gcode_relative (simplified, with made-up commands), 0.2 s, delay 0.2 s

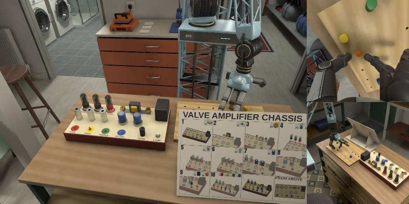R 491 239 67, 4 -2 -100, 96 -27 4, 35, tips 0 -31 176, 30 125 157, 0 28 178, -30 125 157. Base. Camera 1363 160 708, -74 -29 -61, -33 94 -5

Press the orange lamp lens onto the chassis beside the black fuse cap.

G91 G1 X1.6 Y-2.8 Z-1.8 A0.3 B0.2 C0.0 S33.0
M100 (thumb) 0.0 1.9 0.0
M100 (middle) 0.0 -2.5 0.6
